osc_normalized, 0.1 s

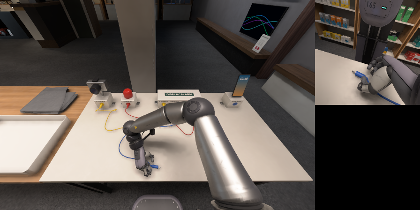R 274 22 19, -10 -58 -81, -99 17 0, 14, tips 14 20 91, 14 59 92, 5 36 62, -8 34 55. Base. Head 0 46. Camera 131 -1 569, 69 0 -72, 0 -100 0

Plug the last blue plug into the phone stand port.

[-0.003, -0.007, -0.034, 0.000, 0.000, 0.000, 0.63, 0.000, 0.000, 0.000, 0.000, 0.000, 0.000, 0.000, 0.000, 0.000, 0.000, 0.000, 0.000, 0.000, 0.000, 0.000, 0.000, 0.000]
